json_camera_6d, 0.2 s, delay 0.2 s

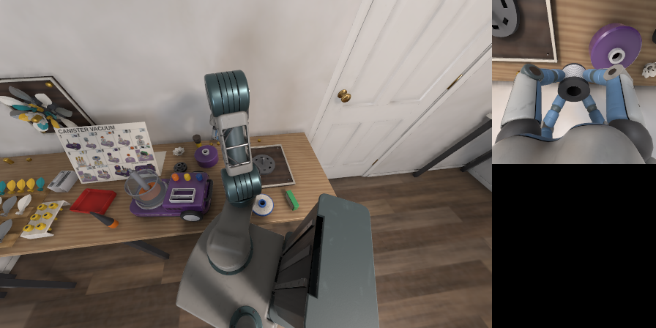R -124 -165 888, -2 43 90, -81 -54 24, 51, tips 0 -35 157, 35 0 158, 0 35 157, -36 0 157. Base. Head -69 52. Camera 781, 0 -62 -79
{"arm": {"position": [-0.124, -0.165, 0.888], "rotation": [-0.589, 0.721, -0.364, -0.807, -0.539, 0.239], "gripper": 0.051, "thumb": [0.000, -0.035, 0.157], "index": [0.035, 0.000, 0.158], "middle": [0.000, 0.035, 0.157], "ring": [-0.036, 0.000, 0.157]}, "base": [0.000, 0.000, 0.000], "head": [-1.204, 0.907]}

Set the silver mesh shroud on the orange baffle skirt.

{"arm": {"position": [-0.197, -0.153, 0.794], "rotation": [-0.588, 0.719, -0.371, -0.808, -0.536, 0.243], "gripper": 0.036, "thumb": [0.000, -0.023, 0.153], "index": [0.015, 0.000, 0.150], "middle": [0.000, 0.017, 0.150], "ring": [-0.017, 0.000, 0.150]}, "base": [0.000, 0.000, 0.000], "head": [-1.204, 0.907]}
